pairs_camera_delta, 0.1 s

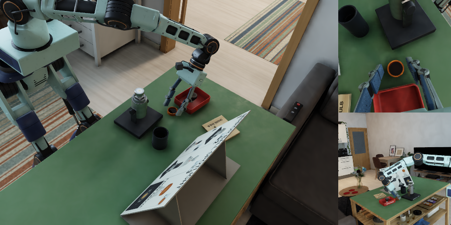R 19 -26 1241, -46 83 32, -70 -56 44, 60. Base. Camera 1670, 9 -69 -72

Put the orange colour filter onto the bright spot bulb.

position x=-1 y=+5 z=+5 rotation rx=-0.3 ry=+2.1 rz=+1.5 | base forward=+0 left=+0 turn_left=+0.0
